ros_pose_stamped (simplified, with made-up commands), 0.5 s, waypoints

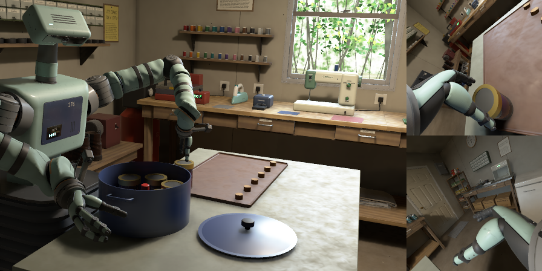R 555 -424 208, 92 18 -34, 19 -98 0, 81, tips 13 -10 103, 20 86 105, 5 88 105. L 384 336 133, 0 0 -100, 52 -86 0, 81, tips 13 10 103, 19 -86 105, 6 -89 105. Base. Camera 979 -1097 571, -34 91 -23, 93 35 5
right_pose: {position: {x: 0.5551, y: -0.4244, z: 0.2081}, orientation: {x: -0.815, y: -0.078, z: -0.572, w: 0.053}}
right_gripper: {position: 0.0806}
right_thumb: {thumb_x: 0.0128, thumb_y: -0.0098, thumb_z: 0.1033}
right_index: {index_x: 0.0199, index_y: 0.0865, index_z: 0.1052}
right_middle: {middle_x: 0.0050, middle_y: 0.0884, middle_z: 0.1049}
left_pose: {position: {x: 0.3839, y: 0.3356, z: 0.1334}, orientation: {x: 0.963, y: 0.268, z: -0.001, w: 0.001}}
left_gripper: {position: 0.0806}
left_thumb: {thumb_x: 0.0127, thumb_y: 0.0100, thumb_z: 0.1034}
left_index: {index_x: 0.0195, index_y: -0.0863, index_z: 0.1053}
left_middle: {middle_x: 0.0056, middle_y: -0.0886, middle_z: 0.1054}
base: {forward: 0.0000, left: 0.0000, turn_left: 0.000}

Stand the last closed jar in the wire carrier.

right_pose: {position: {x: 0.5547, y: -0.4251, z: 0.2080}, orientation: {x: -0.815, y: -0.078, z: -0.572, w: 0.053}}
right_thumb: {thumb_x: 0.0129, thumb_y: -0.0107, thumb_z: 0.1032}
right_index: {index_x: 0.0199, index_y: 0.0880, index_z: 0.1049}
left_pose: {position: {x: 0.3814, y: 0.3360, z: 0.1121}, orientation: {x: 0.963, y: 0.269, z: 0.000, w: 0.000}}
left_thumb: {thumb_x: 0.0125, thumb_y: 0.0106, thumb_z: 0.1031}
left_index: {index_x: 0.0196, index_y: -0.0874, index_z: 0.1045}
base: {forward: 0.0000, left: -0.0001, turn_left: 0.000}
